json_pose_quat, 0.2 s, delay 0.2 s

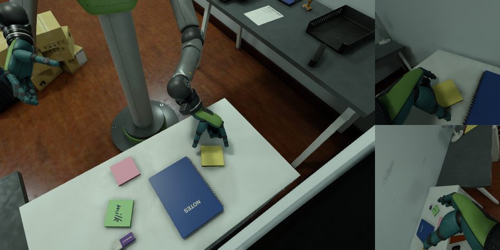R 535 -184 289, 68 70 -21, 60 -70 -40, 96, tips 15 -12 123, 21 106 124, 4 106 125, -13 107 122, -28 104 102. L 692 254 45, 46 -10 -88, -22 -97 -1, 65, tips 15 7 125, 15 -101 125, 6 -43 74, -10 -40 66, -22 -39 59. Camera 1031 86 714, -54 14 -83, 23 97 1
{"right": {"position": [0.535, -0.184, 0.289], "rotation": [0.359, -0.765, -0.149, -0.514], "gripper": 0.096, "thumb": [0.015, -0.012, 0.123], "index": [0.021, 0.106, 0.124], "middle": [0.004, 0.106, 0.125], "ring": [-0.013, 0.107, 0.122], "little": [-0.028, 0.104, 0.102]}, "left": {"position": [0.692, 0.254, 0.045], "rotation": [0.024, 0.964, -0.109, 0.240], "gripper": 0.065, "thumb": [0.015, 0.007, 0.125], "index": [0.015, -0.101, 0.125], "middle": [0.006, -0.043, 0.074], "ring": [-0.010, -0.040, 0.066], "little": [-0.022, -0.039, 0.059]}}

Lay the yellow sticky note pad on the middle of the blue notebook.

{"left": {"position": [0.711, 0.254, 0.014], "rotation": [0.023, 0.965, -0.105, 0.240], "gripper": 0.064, "index": [0.015, -0.102, 0.126], "middle": [0.006, -0.044, 0.074], "little": [-0.021, -0.039, 0.059]}}
